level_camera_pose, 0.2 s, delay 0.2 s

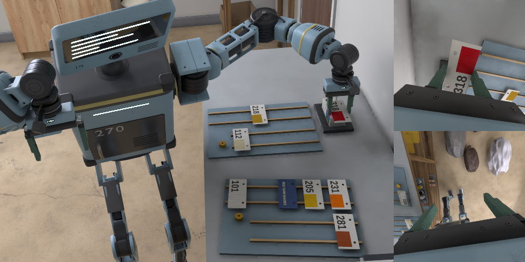R -407 725 939, 0 100 0, -97 0 -24, 110. L 410 971 1373, 1 100 0, -100 1 1, 55. Base. Camera 1088, -5 59 80, 100 9 0
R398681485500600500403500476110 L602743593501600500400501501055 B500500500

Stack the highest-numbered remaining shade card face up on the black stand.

L600743615500600500400500499047
